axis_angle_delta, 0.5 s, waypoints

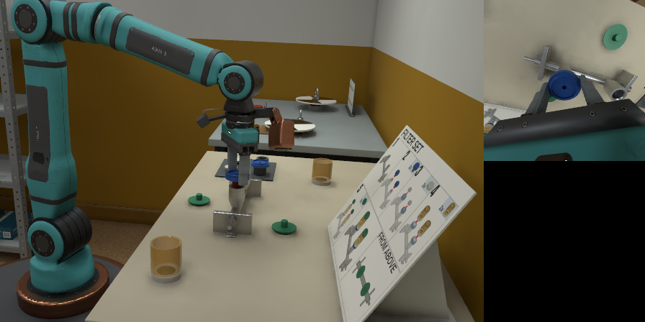R 450 -374 901, 0 0 -100, 0 100 0, 56. Camera 24 -1354 1273, 39 87 -30, 92 -39 4

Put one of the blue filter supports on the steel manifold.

position: 0.0 0.0 -1.9; rotation: -0.71 -0.70 0.05 0.1; gripper: 4.8
